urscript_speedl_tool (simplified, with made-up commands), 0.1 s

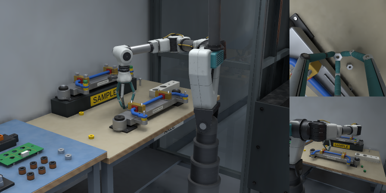R -111 767 2113, 0 100 0, 17 0 99, 18, tips 0 -15 199, 13 8 200, -13 8 199. Base. Camera 1648, 0 32 95, 100 0 0

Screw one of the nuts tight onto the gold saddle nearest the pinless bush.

speedl(in_tool([-0.029, -0.025, -0.188, 0.00, -0.03, -0.26]), a=5)
rq_move(251)
set_thumb([0.000, 0.000, 0.000])
set_index([0.000, 0.000, 0.000])
set_middle([0.000, 0.000, 0.000])
set_base([0.000, 0.000, 0.00])
